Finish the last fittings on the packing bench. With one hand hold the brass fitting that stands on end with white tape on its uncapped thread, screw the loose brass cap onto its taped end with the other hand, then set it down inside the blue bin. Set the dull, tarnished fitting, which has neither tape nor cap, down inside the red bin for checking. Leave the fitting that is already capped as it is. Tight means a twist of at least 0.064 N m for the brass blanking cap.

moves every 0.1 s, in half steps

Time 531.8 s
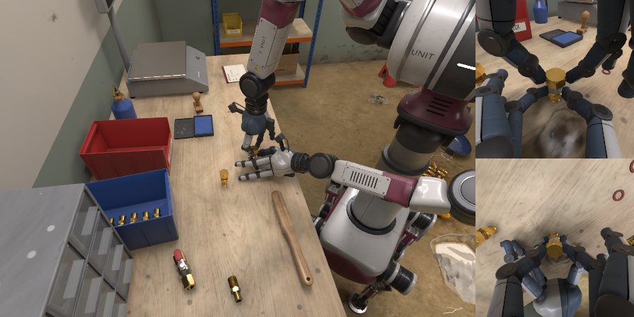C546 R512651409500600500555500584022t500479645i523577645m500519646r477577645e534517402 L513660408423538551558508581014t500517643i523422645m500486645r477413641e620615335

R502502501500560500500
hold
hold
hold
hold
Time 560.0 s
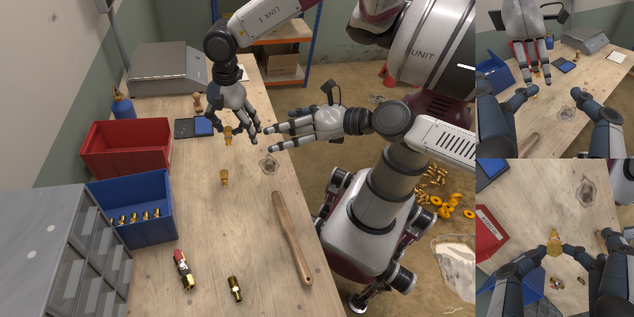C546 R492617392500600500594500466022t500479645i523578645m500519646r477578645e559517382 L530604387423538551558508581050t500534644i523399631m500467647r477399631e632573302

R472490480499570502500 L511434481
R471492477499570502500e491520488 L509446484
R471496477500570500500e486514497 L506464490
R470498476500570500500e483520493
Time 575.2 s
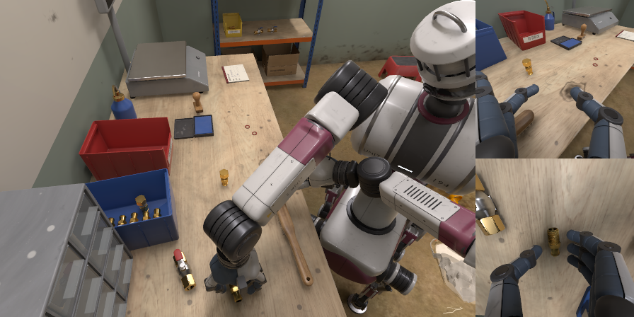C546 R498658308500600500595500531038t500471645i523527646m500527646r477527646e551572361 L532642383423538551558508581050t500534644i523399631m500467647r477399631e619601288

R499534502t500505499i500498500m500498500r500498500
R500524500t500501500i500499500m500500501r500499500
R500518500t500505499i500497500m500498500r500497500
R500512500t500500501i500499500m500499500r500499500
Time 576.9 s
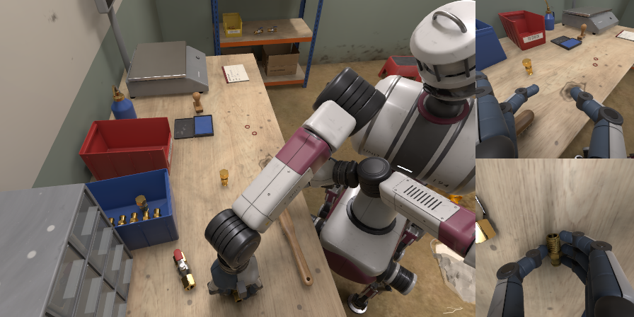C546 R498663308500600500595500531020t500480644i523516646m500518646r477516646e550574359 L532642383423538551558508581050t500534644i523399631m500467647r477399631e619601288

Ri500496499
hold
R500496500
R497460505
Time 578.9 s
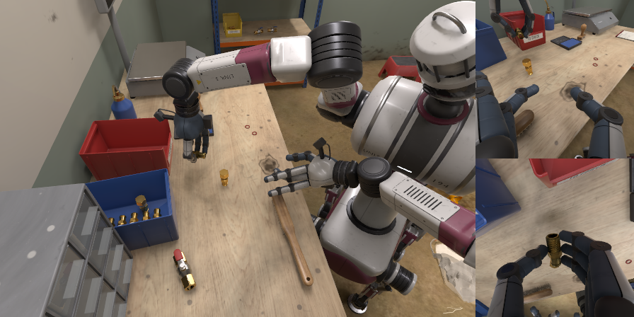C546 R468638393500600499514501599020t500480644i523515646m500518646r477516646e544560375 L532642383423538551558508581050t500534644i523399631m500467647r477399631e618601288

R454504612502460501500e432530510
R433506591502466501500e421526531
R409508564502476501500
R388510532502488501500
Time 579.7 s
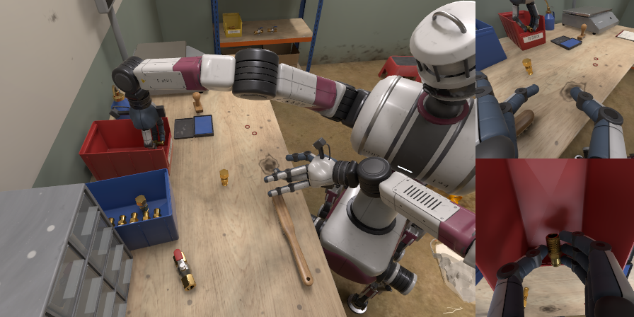C546 R432648410501600501492499600020t500480644i523515646m500518646r477516646e510578390 L532642383423538551558508581050t500534644i523399631m500467647r477399631e619601288

R475572495
R492558493
R499544497
R499532497
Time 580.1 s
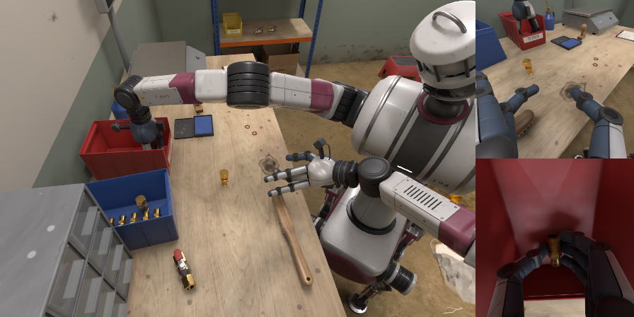C546 R430660410500600500492500600020t500480644i523515646m500518646r477516646e506584390 L532642383423538551558508581050t500534644i523399631m500467647r477399631e619601288

R500520500
R500510500
hold
hold
Rt500508498m500494499
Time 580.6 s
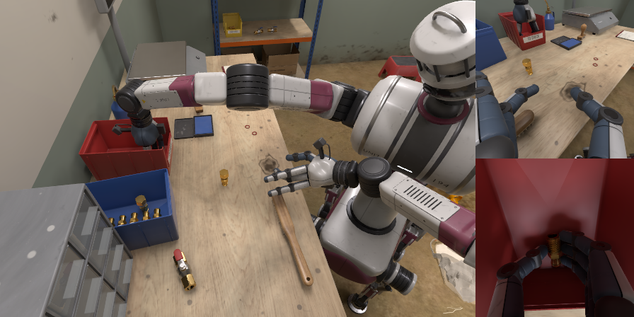C546 R430662410500600500492500600020t500480644i523515646m500518646r477516646e505586390 L532642383423538551558508581050t500534644i523399631m500467647r477399631e619601288

Rt500503499i500499499m500497499r500498499
Rt500499500i500501500m500501500r500501500
Rt500498500i500502500m500502500r500502500
Rt500497500i500503500m500503500r500504500
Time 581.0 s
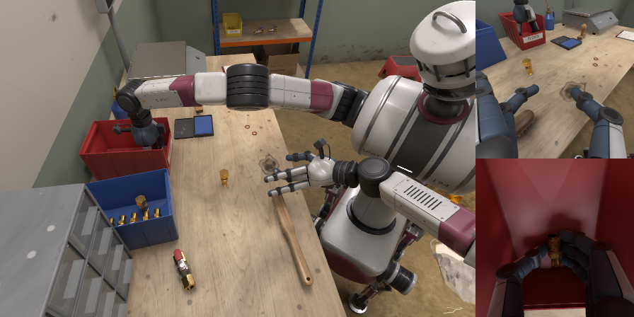C546 R430662410500600500492500600022t500479645i523517646m500519647r477517646e505586390 L532642383423538551558508581050t500534644i523399631m500467647r477399631e619601288

Rt500496500i500504500m500504500r500504500
Rt500492500i500508500m500508500r500508500
Rt500492500i500508500m500508500r500507500
Rt500492500m500508500
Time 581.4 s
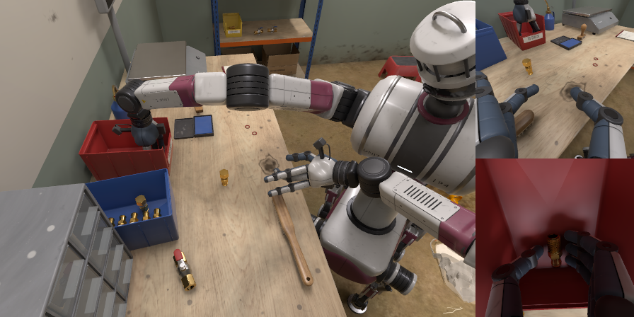C546 R430662410500600500492500600035t500473645i523523646m500525647r477524646e505586390 L532642383423538551558508581050t500534644i523399631m500467647r477399631e619601288

Rt500498500i500503501
Rt500501500
R500498500
R500494500m500499500
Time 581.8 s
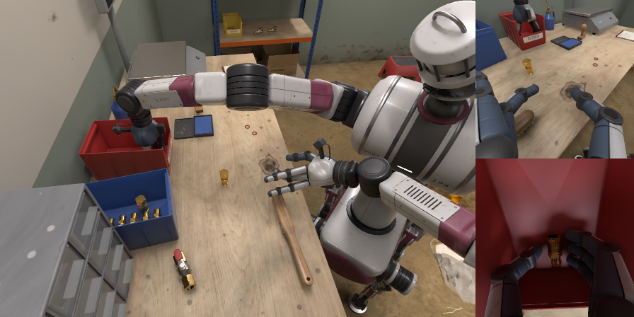C546 R430662410500600500492500600041t500471645i523526647m500530647r477526646e505585390 L532642383423538551558508581050t500534644i523399631m500467647r477399631e619601288

R500482500m500497500
R500468500
R504442500
R513418501
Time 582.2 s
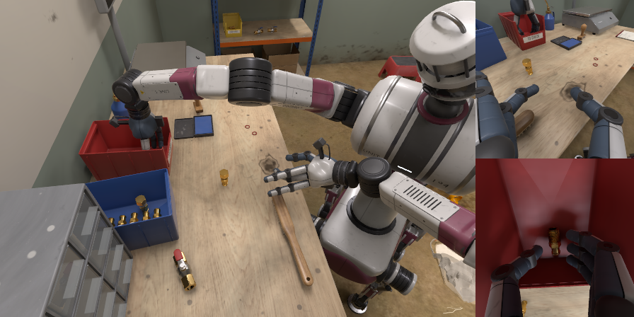C546 R431652410500600500492500600038t500471645i523526647m500527646r477526646e507582391 L532642383423538551558508581050t500534644i523399631m500467647r477399631e619601288

R533416502
R557430504
R579454505
R593474506
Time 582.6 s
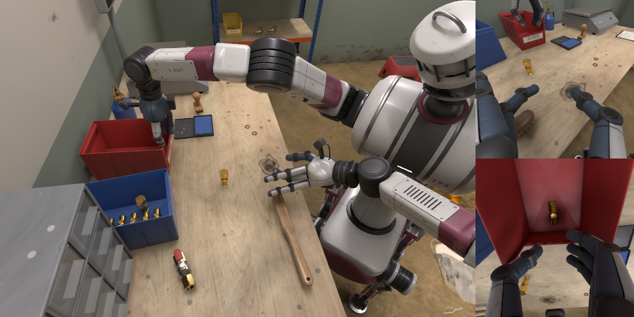C546 R442640410499600500492500600038t500471645i523526647m500527646r477526646e517571387 L532642383423538551558508581050t500534644i523399631m500467647r477399631e619601288

R596486508
R594490509e568476456
R581492506e557488459
R567492503
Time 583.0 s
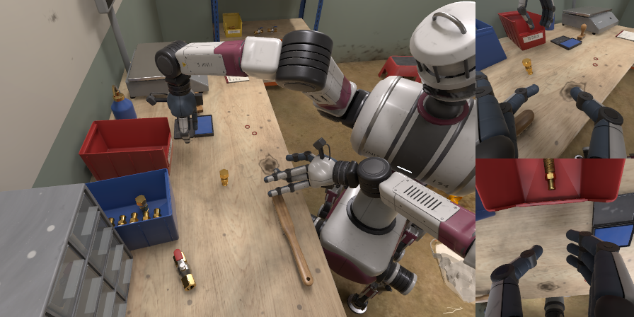C546 R462637412499600500492500600038t500471645i523526647m500527646r477526646e532564379 L532643383423538551558508581050t500534644i523399631m500467647r477399631e618601288

R542494503
hold
hold
hold
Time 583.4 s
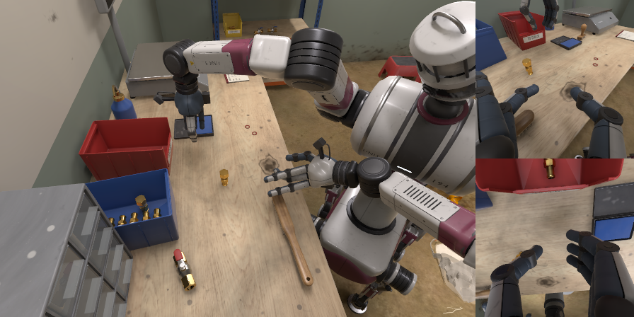C546 R466636412500600500492500600038t500471645i523526647m500527646r477526646e536563377 L532643383423538551558508581050t500534644i523399631m500467647r477399631e618601288

hold
hold
hold
hold
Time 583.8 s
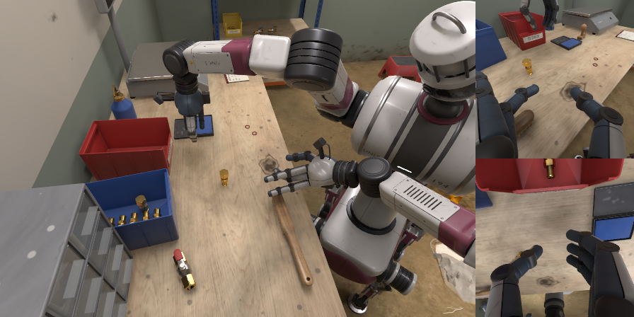C546 R466636412500600500492500600038t500471645i523526647m500527646r477526646e536563377 L532642383423538551558508581050t500534644i523399631m500467647r477399631e618601288

hold
hold
hold
hold
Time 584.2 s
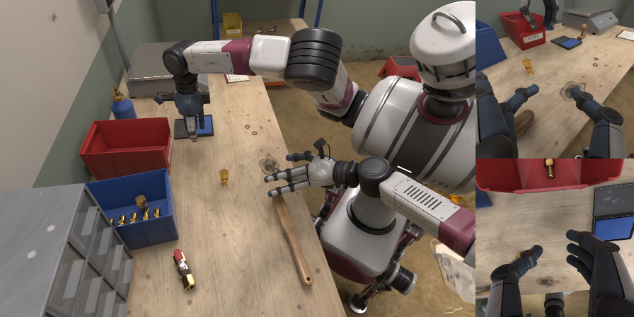C546 R466636412500600500492500600038t500471645i523526647m500527646r477526646e536563377 L532642383423538551558508581050t500534644i523399631m500467647r477399631e618601288

hold
hold
hold
hold
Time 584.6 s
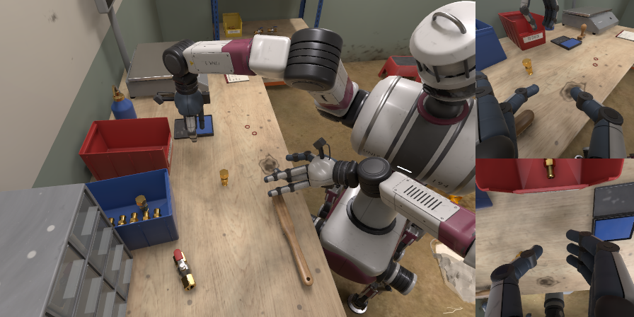C546 R466636412500600500492500600038t500471645i523526647m500527646r477526646e536563377 L532642383423538551558508581050t500534644i523399631m500467647r477399631e618601288

done
